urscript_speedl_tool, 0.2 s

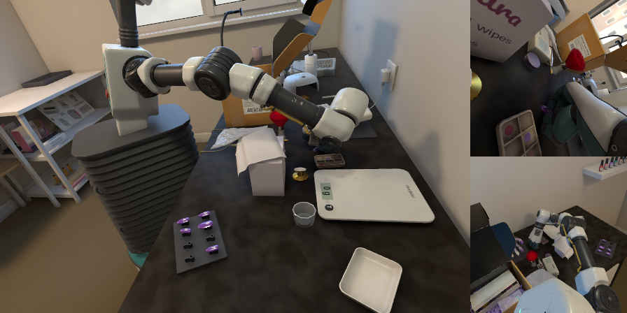R 192 444 659, 22 95 22, -58 -6 81, 3, tips 18 33 106, 18 59 108, 6 44 71, -10 40 63, -21 39 57. Base. Camera 1195, -9 55 83, 99 16 0

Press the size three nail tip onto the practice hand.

speedl(in_tool([0.000, 0.000, 0.000, 0.00, 0.00, 0.00]), a=5)
rq_move(255)
set_thumb([0.000, 0.011, -0.002])
set_index([0.004, -0.014, -0.001])
set_middle([0.000, 0.000, -0.014])
set_ring([0.000, 0.000, -0.011])
set_little([0.003, 0.005, -0.007])
set_base([0.000, 0.000, 0.00])
